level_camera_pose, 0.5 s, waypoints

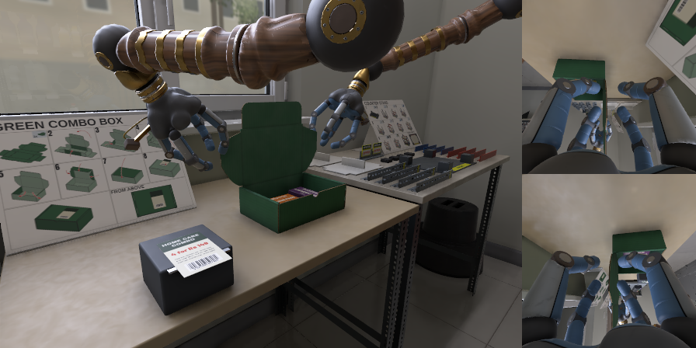R 207 129 929, -56 78 -28, -15 -43 -89, 53, tips 0 -36 179, 37 0 179, 0 36 179, -36 0 179. L -131 131 682, 45 78 43, -89 43 16, 54, tips 0 36 179, 36 0 179, 0 -37 179, -37 0 179. Base. Camera 1067, 0 26 97, 100 1 0
R552532482444578472485457411053t500500500i500500500m500500500r500500500 L467533420545578543411543516054t500500500i500500500m500500500r500500500 B500500500

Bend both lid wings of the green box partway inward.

R549533480444578472485457411043t500505500i494500500m500495500r505500500 L470534422544578544411543514043t500494500i495500500m500505500r505500500
